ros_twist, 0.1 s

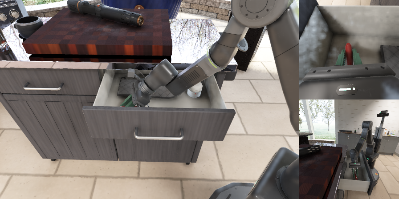R 683 209 758, 40 58 -71, 82 -57 -1, 22. Camera 220 502 1298, 54 -51 -68, -69 -73 0

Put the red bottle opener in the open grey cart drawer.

twist: {linear: {x: 0.008, y: 0.004, z: -0.055}, angular: {x: 0.00, y: 0.00, z: 0.00}}
gripper: {position: 0.001}
